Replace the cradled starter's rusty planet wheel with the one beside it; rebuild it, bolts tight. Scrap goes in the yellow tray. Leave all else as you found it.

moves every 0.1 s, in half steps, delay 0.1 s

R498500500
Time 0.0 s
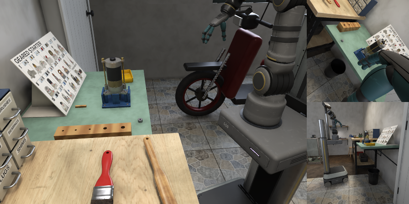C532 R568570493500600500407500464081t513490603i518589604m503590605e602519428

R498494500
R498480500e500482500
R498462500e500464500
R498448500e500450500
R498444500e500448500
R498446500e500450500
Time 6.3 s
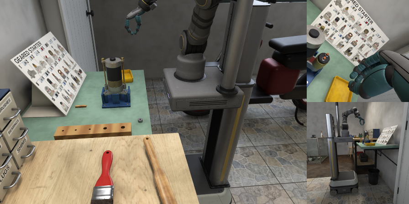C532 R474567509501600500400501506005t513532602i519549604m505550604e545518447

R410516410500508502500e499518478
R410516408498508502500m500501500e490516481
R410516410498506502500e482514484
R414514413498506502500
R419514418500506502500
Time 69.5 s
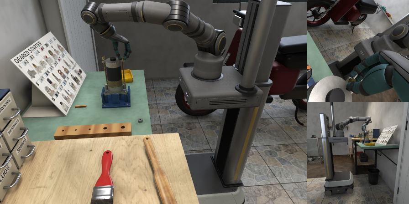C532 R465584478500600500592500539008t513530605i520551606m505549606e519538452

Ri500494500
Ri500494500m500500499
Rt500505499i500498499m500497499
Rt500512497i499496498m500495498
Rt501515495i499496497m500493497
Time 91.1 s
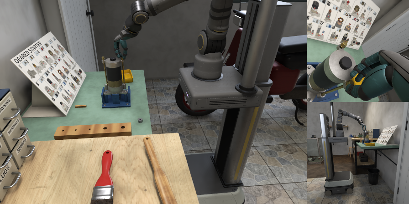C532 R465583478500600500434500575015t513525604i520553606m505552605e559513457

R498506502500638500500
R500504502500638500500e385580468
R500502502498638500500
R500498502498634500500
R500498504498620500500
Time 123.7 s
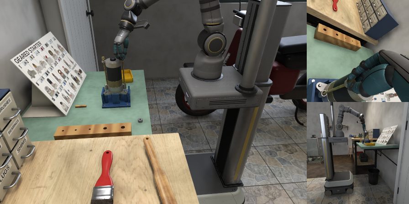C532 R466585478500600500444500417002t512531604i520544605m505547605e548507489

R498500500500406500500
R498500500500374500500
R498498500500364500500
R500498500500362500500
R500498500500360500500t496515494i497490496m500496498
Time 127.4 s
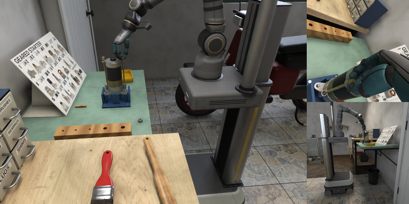C532 R466584478500600500432500426006t512529605i520548605m505547606e552506489

R500498502500390500500t501511497i499498498m500497497
R500500502500390500500t501515495i499496497m500494496e410536495
R500500500500392498500i499494497
R502498498500398498500t499510496i499494498
R502496498498430498500t497508497i499494498m499496498
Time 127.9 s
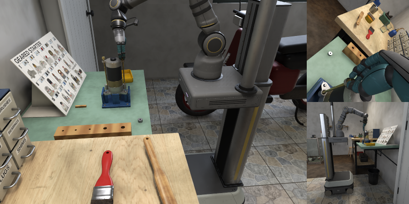C532 R465584478499600501512501401003t516531604i520548605m506545604e532513489

Rt496510496m499497499
R504496500500492500500t498512496i498492498
Rt500513496i498492497m500499500
R502498500
Rt502505499i499497499
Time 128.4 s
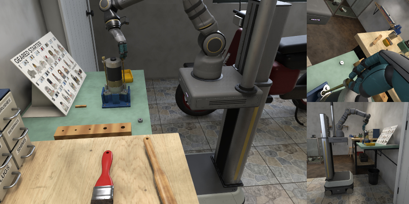C532 R466583478500600500542500409000t511534603i520547605m505543604e526516489

hold
Rt502503499
Rt501502499i500501500m501500500
Rt501497501i501504501m501504501
Rt501491501i501508501m500509501
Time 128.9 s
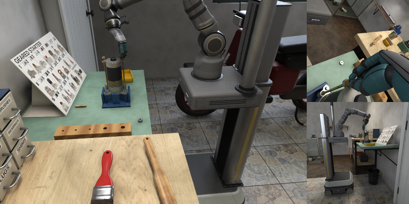C532 R466583478500600500542500409000t512536603i519544604m505543604e526516489

Rt500489502i501509502m500510502
Rt500488502i501508502m500507501
Rt501489502i500503501
hold
Rt500499500
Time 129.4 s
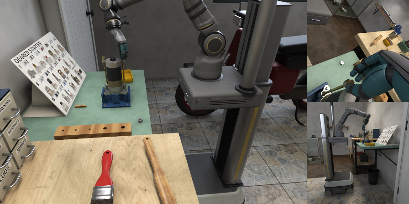C532 R466584478500600500542500409016t512525605i520554606m505553605e526516489

R500492500500520500500t500502500
R498482502500550500500
R496476502500572500500t500496500i500505500m500506500
R494480501500580500500t500490500i500511500m500511500
R492488499500578500500t500484500i500516500m500516500
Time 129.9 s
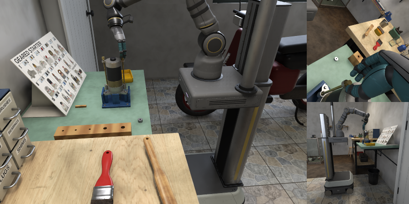C532 R466581478500600500518500402017t513524605i520554606m506554606e531513489

R492492499500576500500t500482500i500518500m500518500
R490494499500574502500t500481499i500519499m500519499
R490496501500572502500t500481499i500519499m500519500
R490498501500572502500t500485498i500512499m500515499
R488500501500572500500t500490499i500508499m500509500
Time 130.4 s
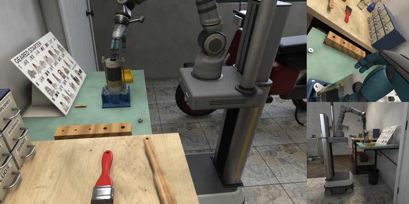C532 R464579478500600500459500409067t513500605i520580606m506580605e544508489

R488498499500574500500
R486498498500574500500
R486498498500572502500
R486500498500572500500
R486500498500574500500
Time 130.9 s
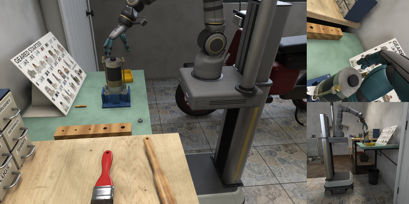C532 R461579478500600500415501447081t513490603i520588605m506589605e555505489

R488500499500574500500
R488498499498574502500
R490500499498574502500
R490500499500574500500
R488500501500574500500
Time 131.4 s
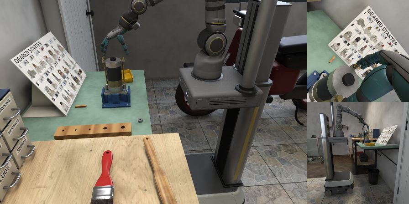C532 R459580477501600500400501502081t513490603i520588605m506589605e558505488

R486498502500574502500
R486498502500576502500
R488500501502576502500
R488500501500574500500
R490500499500558500500
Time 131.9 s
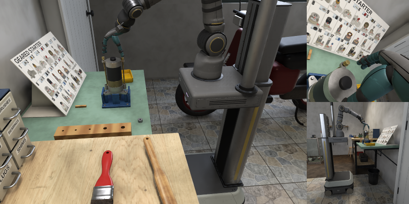C532 R456579477500600500418500557081t513490603i520588605m506589605e550506485

R494500499500532500500
hold
hold
R500502502500500500500
R502514502
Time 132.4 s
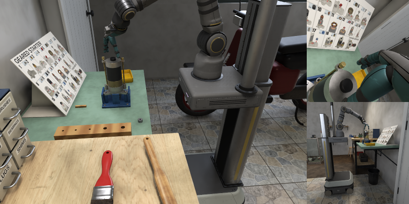C532 R455579477500600500435500576081t513490603i520588605m506589605e545508483

R502528504
R502536502
R500540502
R500538500
R500534502
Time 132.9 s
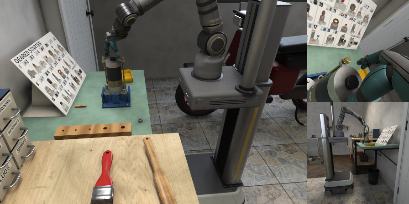C532 R455585477500600500435500576081t513490603i520588605m506589605e543508482

R500522502
hold
hold
Rt500506501i500497501m500497500
Rt500508501i500495501m500495500
Rt500508501
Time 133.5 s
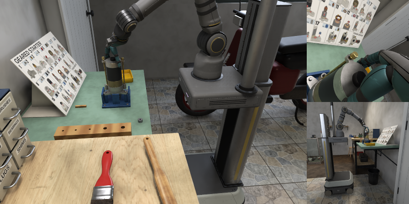C532 R455590477500600500435500576081t513491604i520588605m506588605e542509482

Rt500505500i500496500m500495500
Rt500504500i500497500m500495500
Rt500504500i500496500m500495500
Rt500505500i500496500m500495500
Rt499500500m500495500
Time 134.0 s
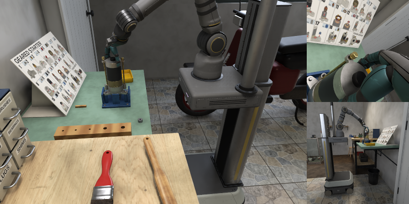C532 R455590477500600500435500576068t513500605i520581606m506581605e542509482

Rt500499500i500497500m500495500
Ri500497500m499500500
Ri500496500m500501500
R500500500t500501500i500501500m500499500
Rt500511501i500497500m500495500
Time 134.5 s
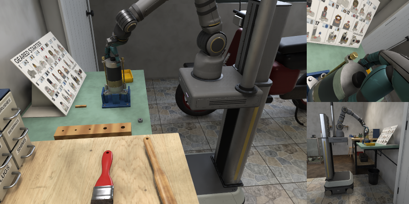C532 R455590477500600500435500576065t513499604i520577606m505578605e542509482

Rt501521500i499492500m500490499
Rt501527498i499487500m500487498
R500496502m500487498
R500490502t501526498i499487500m500486498
R500486502
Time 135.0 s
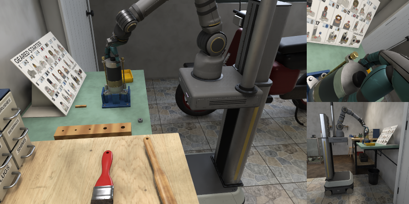C532 R455590477500600500435500576061t513503605i520576605m505576605e542509482

R498484502
hold
R500486500
hold
hold
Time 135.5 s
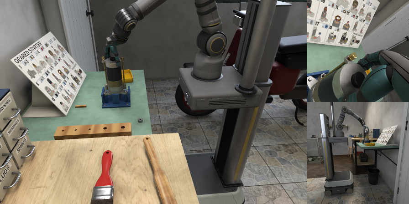C532 R455589477500600500435500576061t513502605i520576606m505576605e542509482

hold
R500492502
R500496502
R500498502
R500500500t499526497
R500504500
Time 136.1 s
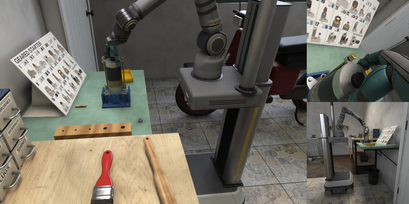C532 R455589477500600500435500576061t513502605i520576606m505576605e542509482

R498506500
hold
hold
R500504502
hold
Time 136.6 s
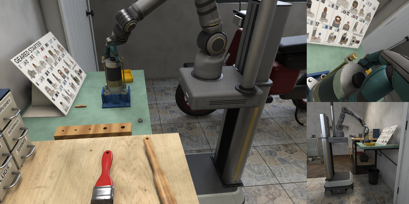C532 R455589477500600500435499576061t513502605i520576605m505576605e541509482

hold
Rt500518499i500491500m500490499
Rt500505500i500497500m500497500
Rt500499500i500501500m500501500
Rt500499500i500502500m500502500
Rt500499500i500502500m500502500
Rt500499500i500503500m500502500
Rt500494500i500506500m500506500
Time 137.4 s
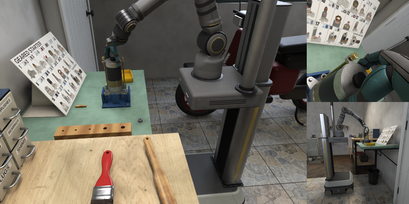C532 R455590477500600500435500576066t513499604i520578605m505578605e541509482

Ri500506500m500506500
hold
Rm501502500
R500494500
R500472500
R498448502t500505500i500497500m500496500
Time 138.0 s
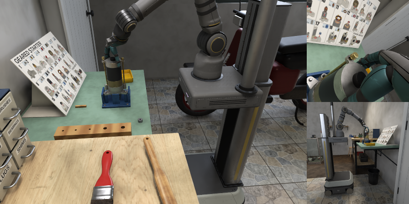C532 R455590477500600500435500576078t512494604i520584605m505584605e541509482

R494440501t500510500i500491500m500491500
R492450501t500513500i500488500m500488500
R492470499t500512500i500489500m500488500
R492486501t500513500i500489500m500488500
R492496501t500513500i500488500m500488500
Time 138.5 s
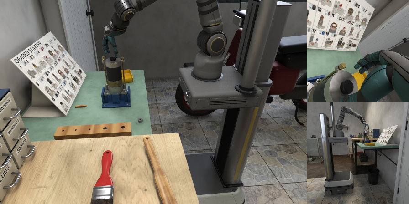C532 R454579477500600500435500576055t513505604i520573605m506573605e544508483

R492498501t500512500i500488500m500488500
R492498501t500510500i500488500m500488500
R492498501t500509500i500494500m500495500
R490500501t500503500i500494500m500495500
R490500501t500503500m500497500
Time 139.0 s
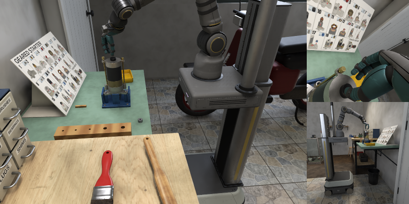C532 R453579477500600500435500576023t513521605i520557606m505557605e543508482

R490500501t500501499i500497499m500498499
R490500501t501510497i499494498m500495498
R490500501t500502500i500498500m500499500
R490500499t501509498i499495499m500495499
R490500499t501514495i499493498m499493497
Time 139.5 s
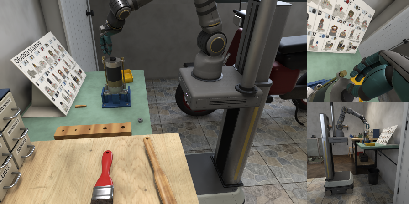C532 R450579476500600500435500576010t513528603i520551604m505552604e541509482

R490500499t500500501i500501500m500499500
R490500501t499493502i501505501m500504501
R490498501
R490498501m500503501
R492500501m500501501
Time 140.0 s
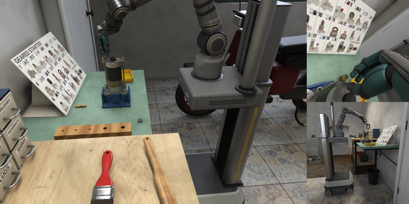C532 R448579476500600500435500576011t513528604i520552605m505552604e539510481

R492500501
R490500501
R490500501
R490500501
R492500501
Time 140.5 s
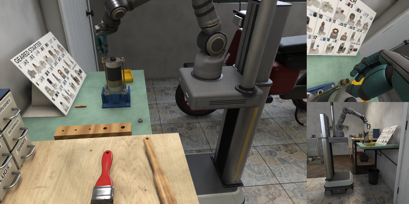C532 R446579476500600500435500576015t512526604i520553605m505553605e537511481

R492500501
hold
hold
hold
R498508500500510500500
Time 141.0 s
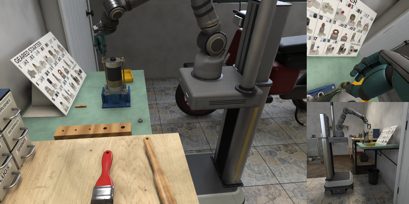C532 R445579476500600500435500576015t512526604i520553605m505553605e536511481

R498516500500518500500
R498516500500516500500
R500508502
hold
hold
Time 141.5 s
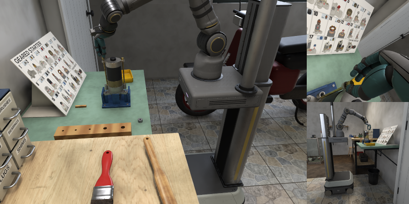C532 R445581476500600500442500581015t512526604i520553605m505553605e534512480

hold
R500510500
R500518500
R500520500
R498514502t500502500i500498500m500497500
R498508502t500505500i500496500m500495500
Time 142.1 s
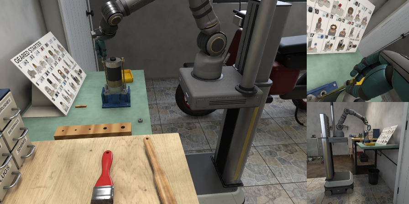C532 R445584476500600500442500581015t512526604i520553605m505553605e533513479

Rm500495500
Rt500504500i500496500m500495500
Rt500499500i500496500m500500499
Ri500496500m500500499
Ri500495500
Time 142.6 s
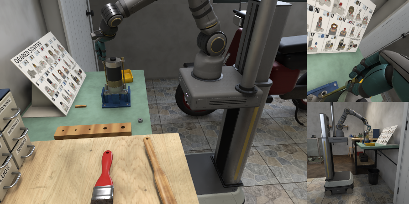C532 R445585476500600500442500581008t513528605i520548605m505549606e533513479

Ri500495500
Rt500504499i499500499m500498499
Rt501509498i499499499m500496499
R500500502500494500500
R500500502500458500500t501509497i499498499m500496498
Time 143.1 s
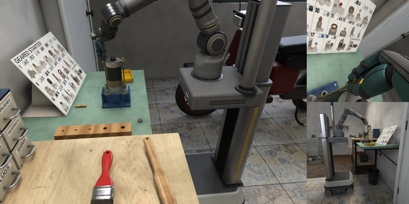C532 R444585476500600500442500581006t513528604i520544605m505550605e533513479

R502500502500418500500t500508497
R502498502498390500500t499508497i499497499m499495498
R502498502498382500500t498510497m499494498
R500498504500390500500t497509497i500497499m499493497
R499496506500402502500
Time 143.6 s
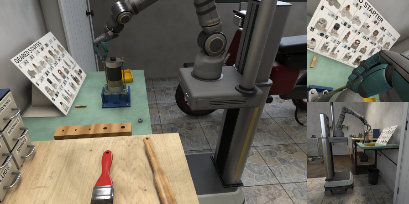C532 R445585475501600499406501534001t516533603i519543604m505550605e541509485

R499498508500410502500t498509497i499496498
R499498508500408502500
R497500508500404500500
R497500506498396500500t496505498
R495500505498386500500
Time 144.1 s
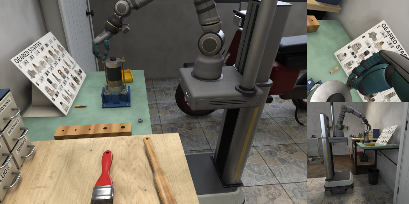C532 R445584475501600501408501460000t519538602i520546605m505547604e540509494

R495498507498380502500
R495498507498376502500
R497498508498376500500
R497500508498376500500
R495500509498404500500
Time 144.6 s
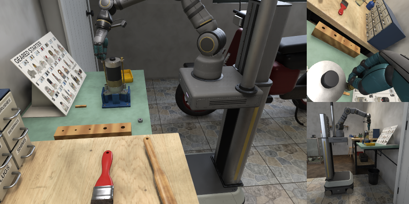C532 R445584475500600500477500403000t519539601i520546605m505544603e524521508

R495500507500446500500
R497498506
hold
Rt496494504i500495500m501501503
hold
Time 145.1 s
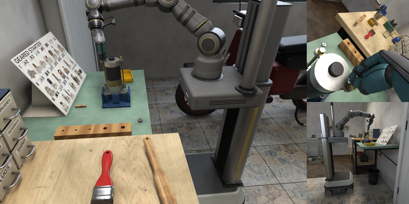C532 R445584475499600500520500402000t517541601i520547605m505543602e514531508

Rm501500503
Rt496494502m500501500
Rt496497501i499494498m500500499
Rt496494501i499497498m500502499
Rt496489501i500503499m500506500
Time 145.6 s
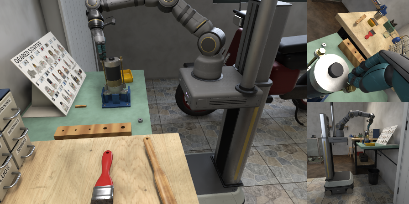C532 R445583475499600500520500402000t516540603i521547607m505544605e514531508

Rt497486502i500506499m500509501
Rt496484502
Rt495482503i499504499
Rt494481503i499502500
R495502505t493484503
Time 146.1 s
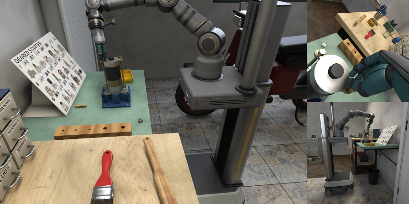C532 R445583475500600500520500402007t517533602i521552605m505553605e514531508

R498498502500506498500t496494501
R502488500500532498500t500503500
R504478500500560500500t502502500i500504500m500504500
R506476501500576500500t502496499i500510500m500510500
R508482501500576500500t501489500i500515500m500515500e573438499
